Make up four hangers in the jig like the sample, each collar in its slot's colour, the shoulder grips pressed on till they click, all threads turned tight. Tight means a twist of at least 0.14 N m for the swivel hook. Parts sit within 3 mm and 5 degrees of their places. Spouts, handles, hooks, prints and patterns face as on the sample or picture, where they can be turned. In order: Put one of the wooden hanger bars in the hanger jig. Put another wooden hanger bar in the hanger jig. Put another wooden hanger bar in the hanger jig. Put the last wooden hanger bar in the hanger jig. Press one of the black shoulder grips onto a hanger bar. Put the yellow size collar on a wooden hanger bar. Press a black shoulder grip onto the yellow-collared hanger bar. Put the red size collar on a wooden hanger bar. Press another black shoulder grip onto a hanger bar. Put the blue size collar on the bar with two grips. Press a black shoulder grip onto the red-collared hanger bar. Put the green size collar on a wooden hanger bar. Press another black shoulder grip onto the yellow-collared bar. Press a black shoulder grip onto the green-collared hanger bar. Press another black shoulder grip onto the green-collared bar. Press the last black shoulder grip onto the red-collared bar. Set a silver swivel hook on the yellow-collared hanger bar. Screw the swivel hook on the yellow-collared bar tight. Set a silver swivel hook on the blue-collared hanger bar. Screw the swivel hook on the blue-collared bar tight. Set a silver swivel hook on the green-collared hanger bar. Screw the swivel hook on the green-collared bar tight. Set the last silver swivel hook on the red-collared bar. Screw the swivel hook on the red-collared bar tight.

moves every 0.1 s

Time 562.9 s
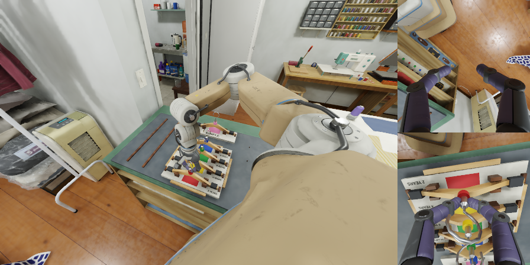C543 R494632329500600500416500554006t500489645i500512645e536540351 L394604239500600500409500458041t500529646i500471646e387518189 E452543

hold
Rt500523487i500465478
R501498499t500508497i500487495
Rt500499500i500501500
Rt500497500i500503500
R500498499t500497500i500503500
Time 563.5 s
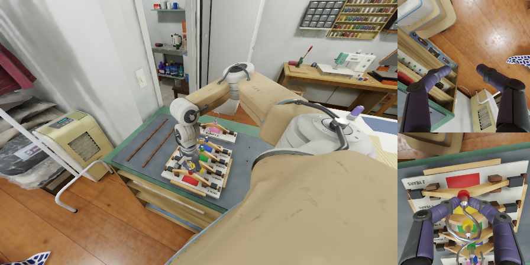C543 R494632329500600500415500553012t500486645i500514646e536540351 L394604239500600500409500458041t500529646i500471646e387518190 E452543

hold
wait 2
Rt500498500i500502500
R501498499t500497500
R501498499500497500500i500502500
